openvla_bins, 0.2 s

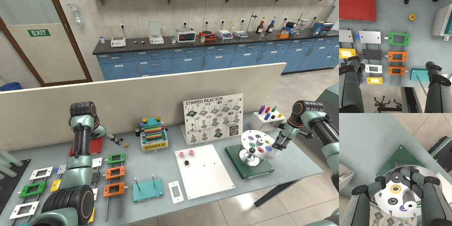R 559 159 721, 0 74 67, -57 55 -61, 19, tips 0 -17 145, 12 18 145, -12 19 146. L -332 164 699, 0 74 68, 98 -15 16, 126, tips 0 75 145, 12 -74 147, -12 -74 147. Base. Head -12 42. Camera 795, 0 -74 -67

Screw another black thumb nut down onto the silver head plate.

128 129 127 128 190 185 7 128 129 128 128 127 128 128 126 128 128 128 128 128 128 128 255 128 128 128 128 128 128 128 128 128 128 128 128 128 128
